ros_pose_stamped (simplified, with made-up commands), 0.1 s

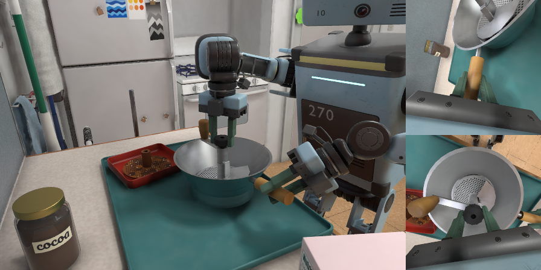R 515 -50 155, 1 0 -100, -40 92 0, 39. L 534 139 102, 63 -52 -58, -61 13 -78, 27. Base. Camera 924 477 439, -51 -77 -37, -83 56 -3
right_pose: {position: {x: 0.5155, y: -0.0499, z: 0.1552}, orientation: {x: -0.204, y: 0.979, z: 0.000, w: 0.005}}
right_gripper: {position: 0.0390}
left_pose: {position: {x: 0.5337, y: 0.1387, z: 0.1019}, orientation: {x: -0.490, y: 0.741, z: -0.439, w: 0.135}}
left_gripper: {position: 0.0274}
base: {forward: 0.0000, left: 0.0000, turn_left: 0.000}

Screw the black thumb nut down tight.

right_pose: {position: {x: 0.5158, y: -0.0505, z: 0.1552}, orientation: {x: 0.031, y: 1.000, z: -0.001, w: 0.005}}
right_gripper: {position: 0.0290}
left_pose: {position: {x: 0.5334, y: 0.1389, z: 0.1027}, orientation: {x: -0.490, y: 0.741, z: -0.438, w: 0.136}}
left_gripper: {position: 0.0000}
base: {forward: 0.0000, left: -0.0001, turn_left: 0.000}
